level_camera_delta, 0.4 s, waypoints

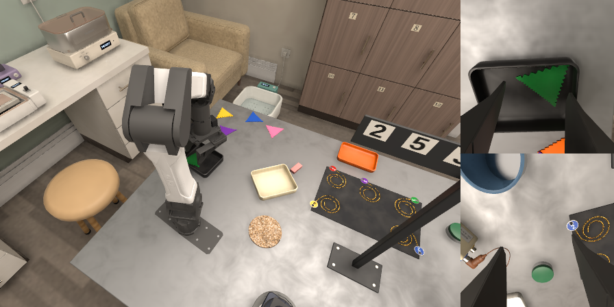R 514 513 131, -1 100 0, -84 -1 55, 75. L -119 600 487, 0 100 -2, -62 2 79, 69. Camera 640, 0 77 64, 100 0 0

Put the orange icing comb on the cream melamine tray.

L509474528503513500506
